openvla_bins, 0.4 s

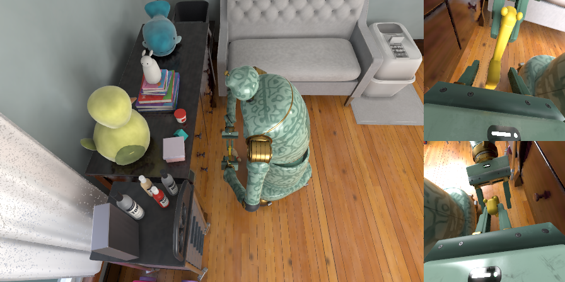R 124 55 1632, 0 100 10, -100 -1 8, 17. L 126 119 1664, 7 -49 87, 100 2 -7, 64. Camera 1833, -6 -53 -84

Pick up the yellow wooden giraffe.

128 128 128 128 128 128 1 129 125 133 128 128 128 149
